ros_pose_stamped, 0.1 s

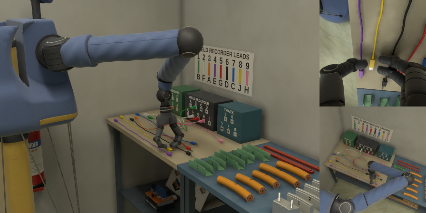R 553 -365 19, -3 -20 -98, 100 -4 -2, 23, tips 0 -24 159, 15 22 160, -15 22 160. Base. Camera -503 -1916 739, 52 81 -26, 84 -55 -2
pose: {position: {x: 0.5527, y: -0.3651, z: 0.0186}, orientation: {x: 0.717, y: 0.690, z: -0.082, w: 0.062}}
gripper: {position: 0.0234}
thumb: {thumb_x: 0.0000, thumb_y: -0.0236, thumb_z: 0.1588}
index: {index_x: 0.0152, index_y: 0.0225, index_z: 0.1600}
middle: {middle_x: -0.0152, middle_y: 0.0222, middle_z: 0.1601}
base: {forward: 0.0000, left: 0.0000, turn_left: 0.000}

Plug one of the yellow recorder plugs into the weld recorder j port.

pose: {position: {x: 0.5520, y: -0.3650, z: 0.0072}, orientation: {x: 0.717, y: 0.690, z: -0.080, w: 0.062}}
gripper: {position: 0.0239}
thumb: {thumb_x: 0.0000, thumb_y: -0.0244, thumb_z: 0.1587}
index: {index_x: 0.0152, index_y: 0.0231, index_z: 0.1602}
middle: {middle_x: -0.0152, middle_y: 0.0226, middle_z: 0.1603}
